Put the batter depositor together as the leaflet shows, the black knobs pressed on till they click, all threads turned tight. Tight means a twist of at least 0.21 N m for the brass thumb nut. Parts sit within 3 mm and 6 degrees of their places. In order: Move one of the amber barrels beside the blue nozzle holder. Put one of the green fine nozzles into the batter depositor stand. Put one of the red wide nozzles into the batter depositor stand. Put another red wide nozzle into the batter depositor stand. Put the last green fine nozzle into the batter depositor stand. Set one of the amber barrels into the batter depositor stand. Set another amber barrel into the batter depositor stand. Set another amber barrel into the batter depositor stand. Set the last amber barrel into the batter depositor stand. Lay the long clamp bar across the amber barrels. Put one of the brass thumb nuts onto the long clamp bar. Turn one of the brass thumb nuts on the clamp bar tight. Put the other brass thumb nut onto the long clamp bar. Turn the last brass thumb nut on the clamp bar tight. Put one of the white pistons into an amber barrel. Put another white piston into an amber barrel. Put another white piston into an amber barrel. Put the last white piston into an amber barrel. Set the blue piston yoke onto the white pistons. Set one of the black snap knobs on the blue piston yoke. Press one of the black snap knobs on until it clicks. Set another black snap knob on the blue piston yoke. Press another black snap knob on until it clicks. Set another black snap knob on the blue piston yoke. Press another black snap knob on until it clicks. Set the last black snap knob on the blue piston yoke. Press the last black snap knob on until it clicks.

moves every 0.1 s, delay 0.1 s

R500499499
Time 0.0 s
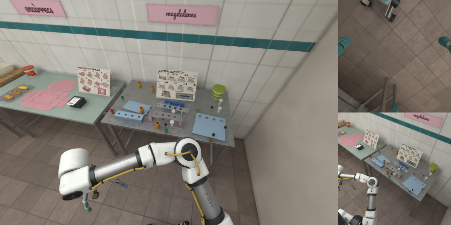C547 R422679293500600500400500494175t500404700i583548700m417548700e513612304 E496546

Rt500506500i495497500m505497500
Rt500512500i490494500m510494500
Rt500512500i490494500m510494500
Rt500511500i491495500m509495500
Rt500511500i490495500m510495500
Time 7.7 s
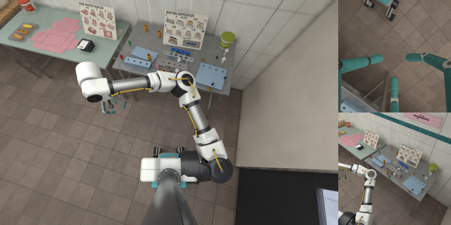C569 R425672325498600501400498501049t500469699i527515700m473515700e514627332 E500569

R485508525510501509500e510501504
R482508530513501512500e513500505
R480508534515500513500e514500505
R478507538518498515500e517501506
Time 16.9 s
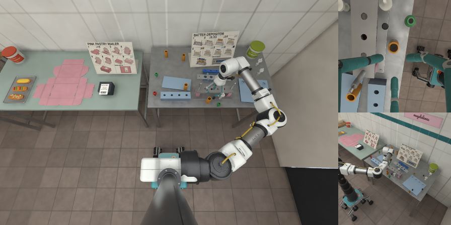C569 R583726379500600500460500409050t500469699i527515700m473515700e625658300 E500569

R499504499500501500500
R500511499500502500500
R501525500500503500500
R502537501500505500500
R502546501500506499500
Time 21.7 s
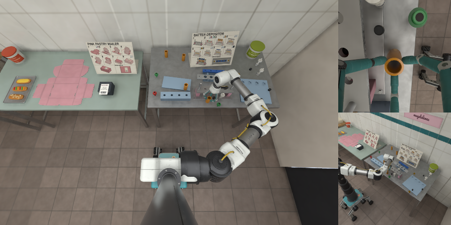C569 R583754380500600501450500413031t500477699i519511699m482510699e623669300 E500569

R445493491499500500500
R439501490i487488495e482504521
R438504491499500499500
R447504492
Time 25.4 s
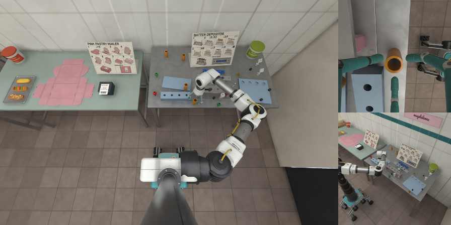C569 R554754376501600499450500413049t500469700i526515699m474515699e613671311 E500569

hold
hold
hold
hold
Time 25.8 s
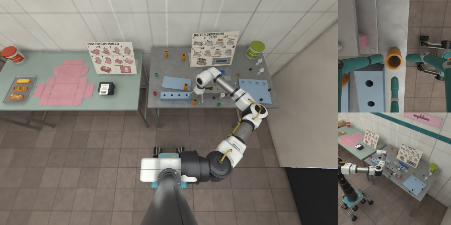C569 R554750376501600500450500413049t500469700i526515699m474515699e613670311 E500569

R501494499500500501500t500506500i496497500m503498501
R505490498
R518491496m504498500
R533494494t500505498i494497498m506496498
R548499493t500500499i499500500m501499500
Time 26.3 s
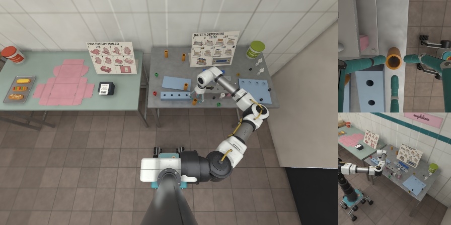C569 R556749376500600499450499413039t500475700i523513699m477514700e615669310 E500569

R557501491t500498500
R562503491t500497501
R564503490
R565502490
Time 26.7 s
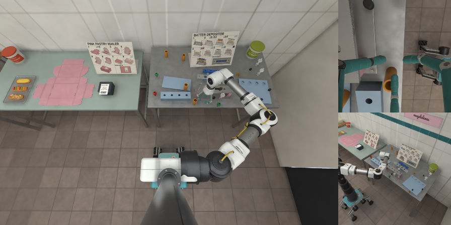C569 R573749374500600499450499413038t500475699i521512699m478512700e623668301 E500569

R564502490
R560502491
R553501492
R540500494
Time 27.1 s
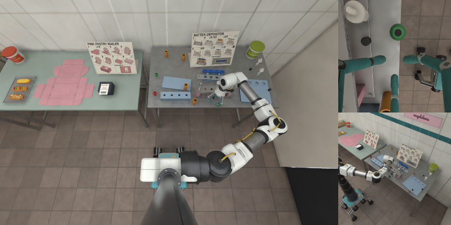C569 R593750371500600499450499413038t500474699i521512699m478512700e630666290 E500569

R527500495
R514500497
hold
hold
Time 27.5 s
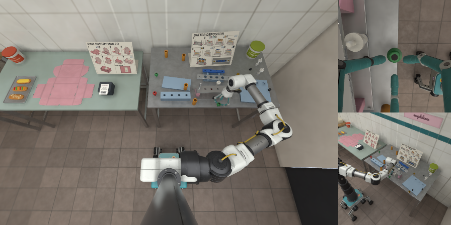C569 R604751369499600499450499413038t500474699i521512699m478512700e632665286 E500569

hold
hold
R499503498
R500508498501500500500
R500515499
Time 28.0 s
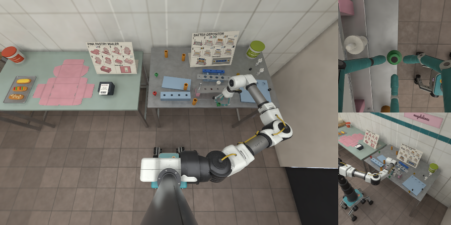C569 R605751369500600499450499413038t500474699i521513699m478512700e632665286 E500569

R500518499
R499517499e498502504
R499514499e499502501
R499508499
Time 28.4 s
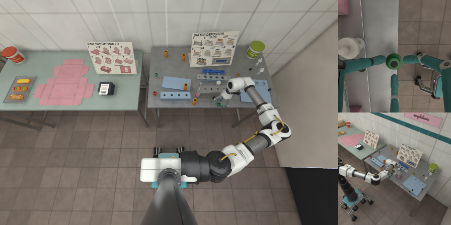C569 R605757369500600500450500413038t500474699i521513699m478512700e632666286 E500569

hold
hold
Rt500503500i498499500m503498500
Rt500505500i496498500m505497500
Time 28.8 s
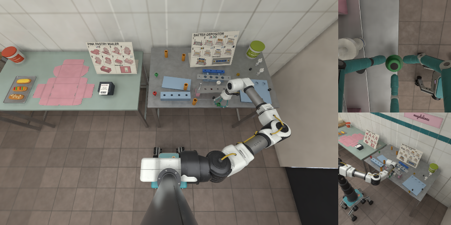C569 R605759369500600500450500413038t500474699i521512699m478512700e632667286 E500569

Rt500505500i496498500m505497500
Rt500505500i496498500m505497500
Rt500505500i496497500
Rt500503499i497498499m504498498
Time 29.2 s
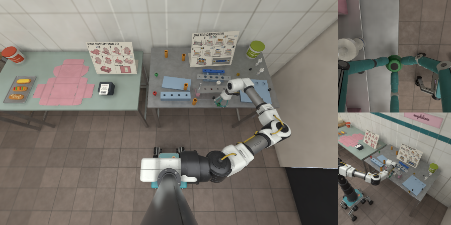C569 R605759369500600500450500413025t500481699i517510699m485509700e632667286 E500569

Rt500508497i489494496m512493495
Rt500514495i482490493m519489492
Rt500516495i480489492m520488492
Rt500515495
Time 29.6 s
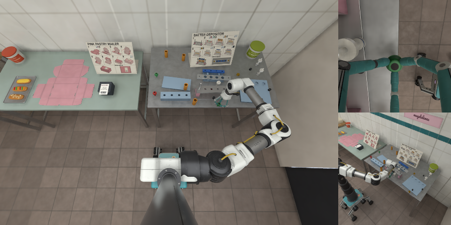C569 R605759369500600500450500413020t500483698i514509699m487508699e632667286 E500569

hold
Ri482488492
hold
hold
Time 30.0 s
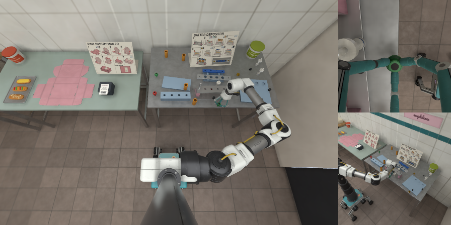C569 R605759369500600500450500413020t500484698i514509699m487508699e632667286 E500569

R498493500
R498485502500500499500
R498473509
R498463518
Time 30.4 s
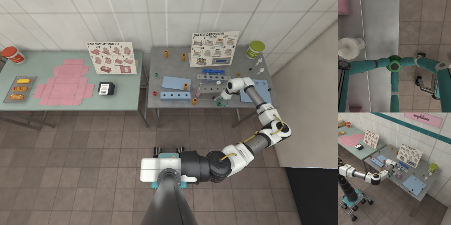C569 R605757370500600500450500413020t500484698i514508698m487508699e632666286 E500569

R498454529
R497451537
R497453545
R497460550
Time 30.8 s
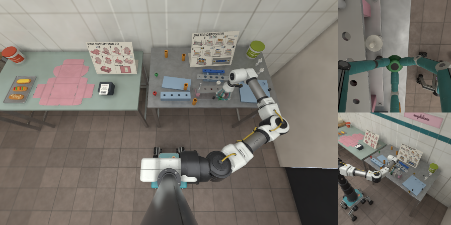C569 R605743380500600500450500413020t500484698i514508698m487508699e629664292 E500569

R497475552499500500500
R497490551
R497499541498500500500
R497502529i481489492m519487492
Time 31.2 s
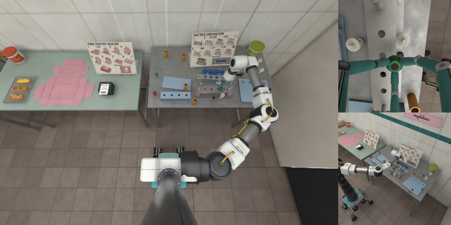C569 R605736396499600499450498413020t500484698i514508698m487508699e619662306 E500569

R498501515
hold
hold
R499499499501500499500
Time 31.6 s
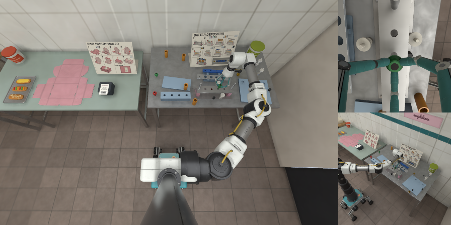C569 R605737402499600497450497413020t500484698i514509698m486508699e612662314 E500569

R499499499
hold
R499500498
R500504498501500500500
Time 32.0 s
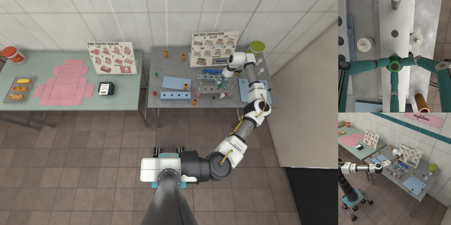C569 R605737402500600498450498413020t500484698i514509698m486508699e612662314 E500569

R500509498
R500513498501500501500
R499518498
R499523498
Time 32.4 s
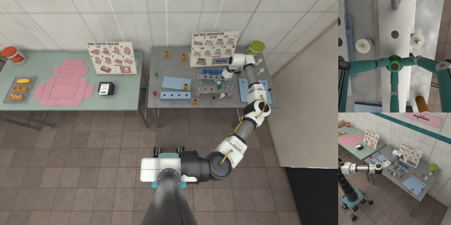C569 R605740402500600499451499413020t500484698i514509698m486508699e613663313 E500569

R498524499
R498519499
R498513499
hold
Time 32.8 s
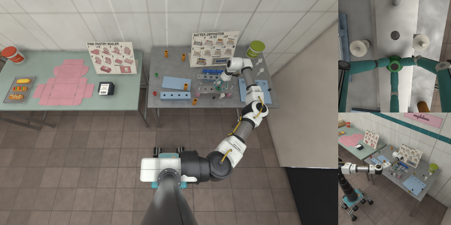C569 R605748402499600499451498413020t500484698i514509698m486508699e612666313 E500569

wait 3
Rt500507498i491494497m510494497
Rt500501500i500500501m500500501
Rt500499500i501500500m499500500
Rt500499500i501501500m499501500
Rt500498499i501501499m498501499
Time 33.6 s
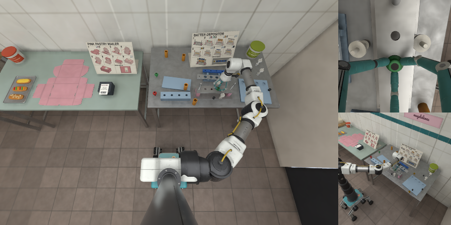C569 R605749402499600499450499413023t500482699i515510699m485509699e612667313 E500569

Rt500497500i502501500m498501500
Rt500494500i505502500m494503500
R499498498t500495501
Ri504502501
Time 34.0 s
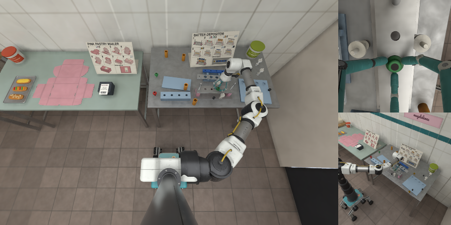C569 R605749402499600499451499413033t500477699i519512699m481511699e612667313 E500569

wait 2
Rm500501500
R499495499
R499488499
R499485499
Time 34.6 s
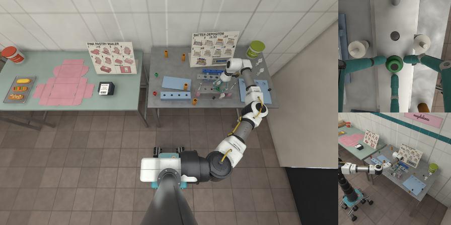C569 R605749402499600499451499413038t500475699i522513700m478513699e612667313 E500569

Re498504501
Rt500499500e496513501
Re494519501
Re493521501
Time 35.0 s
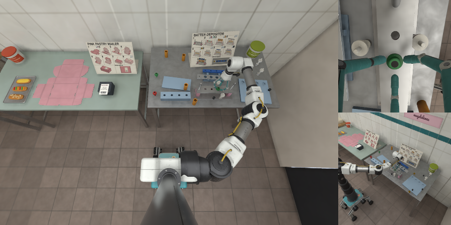C569 R605745402499600499451499413038t500475699i522513700m478513699e612667313 E500569

Re492521501
Re492521501
Re491520502
Re490521502
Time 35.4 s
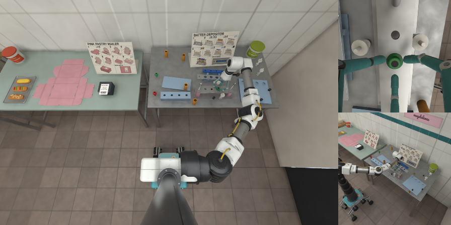C569 R605746402499600499451499413038t500474699i522513700m478513699e610674313 E500569

Re489520502
Re487521503
Re487520503
Rt500499500i501500499m499500500e486519503
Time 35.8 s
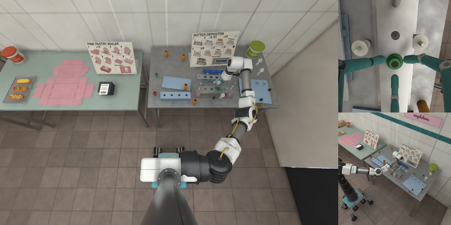C569 R605746402499600499451499413038t500474699i522513700m478513699e608681313 E500569

R497494495502500499500t500498500i502501499m497501500e494518496
R494486492507498497500i502501500e505519485
R491483487513496496500
R488485482518494495500
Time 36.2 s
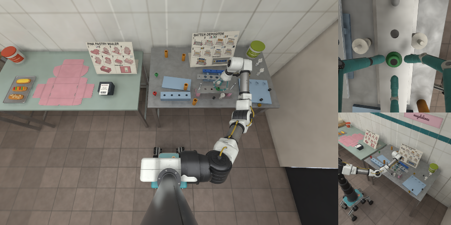C569 R604744401500600503452503413043t500472699i524514699m476514699e606688311 E500569

R486491479521493494500
R484495478522492494500
R483497478523492494500
R483498478523492494500
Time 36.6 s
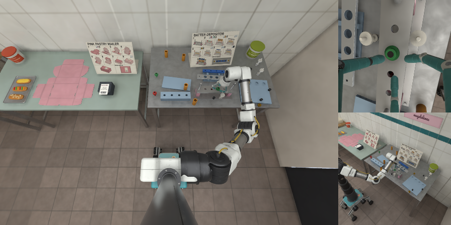C569 R601741397506596527459527413043t500472699i524514699m476514699e615695296 E500569

R484500478523492494500
R485502479523491495500
R487505480523491495500
R488507481523491494500
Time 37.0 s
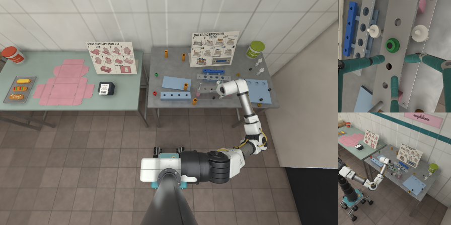C569 R596741392510585551470552420043t500472699i524514699m476514699e624698278 E500569

R489509482524492494500
R490511483524492494500e514495446
R491513484524491494500
R491514485524491494500
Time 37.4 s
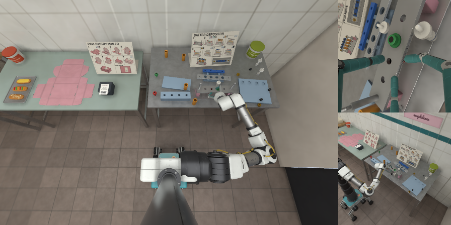C569 R594743389509568573481573434043t500472699i524514699m476514699e630696260 E500569

R492514487523491494500e494516451
R492515488523492494500e477539446
R494517491522492494500e456561442
R497522493521493494500e443567445
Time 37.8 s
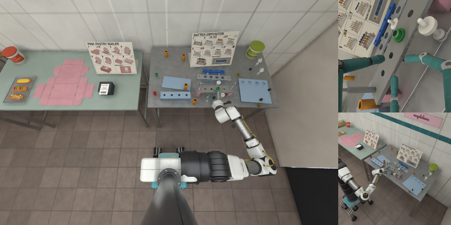C569 R590747386505547588492588454043t500472699i524514699m476514699e628701244 E500569

R499524496518495495500e446556458
R500523500514497496500e459537476
R500518502510498497500e475521489
hold
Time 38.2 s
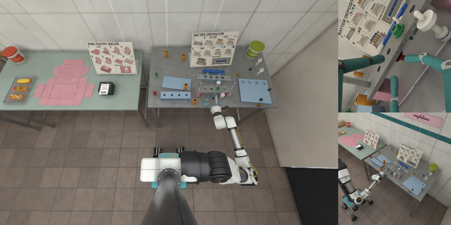C569 R590753386501529596499596471043t500472699i524514699m476514699e612720231 E500569

R499504501
hold
hold
hold
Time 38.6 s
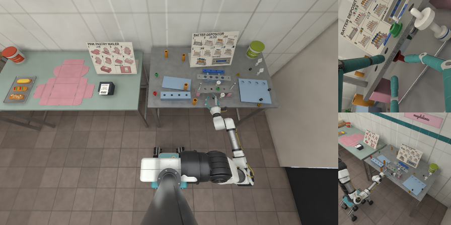C569 R590755387501526597500597474043t500472699i524514699m476514699e609723230 E500569

R498498505
R498498511e498505511
R498498520e495508519
R498499526e494509524
R499498529e494508528
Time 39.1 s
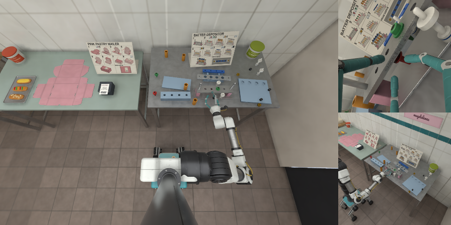C569 R590755390501526597500597474043t500472699i524514699m476514699e607725232 E500569

R499498529e495507528
R499498524e496506524
R498498519e497504519
R499498514e497502514
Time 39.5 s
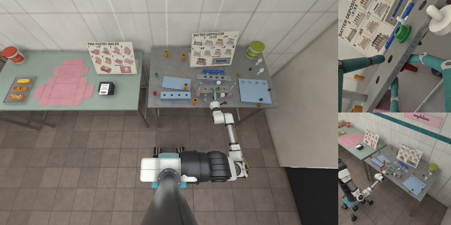C569 R590755399501526597500597474043t500472699i524514699m476514699e605728241 E500569

R499498511e498501512
R499498507e500500508
Re501499504
hold
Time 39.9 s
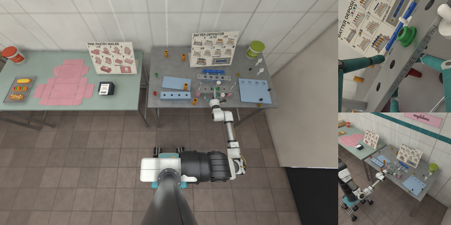C569 R590755404501526597500597474043t500472699i524514699m476514699e603729245 E500569

Rt500502500i498499500m502499500
R498499499i496498499m503498499
Rt500507499i491495498m509495498e501500500
Rt500501500i500499500m500500501
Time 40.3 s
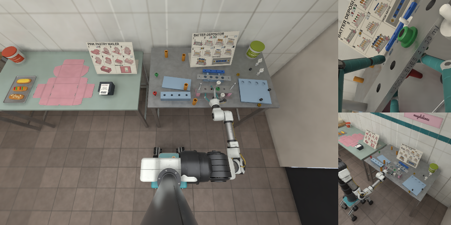C569 R590755404501526597500597474039t500474699i522513699m477513699e603730245 E500569

R499499499t500504499i496497499m504498499
R499500499t500508498i491495498m509495498e501500500
Rt500507499i491495498m509495498e499500500
R499501499t500506498i491495497m509495497
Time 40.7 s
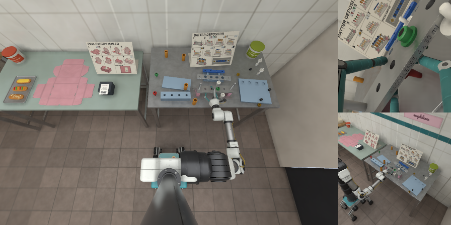C569 R590755404501526597500597474026t500480698i516509698m483509698e602730245 E500569

Rt500504499i492496498m508497498e498501500
Ri495497498
Rt500508499i494496499m506496499
Rt500507499i497497499m504498499
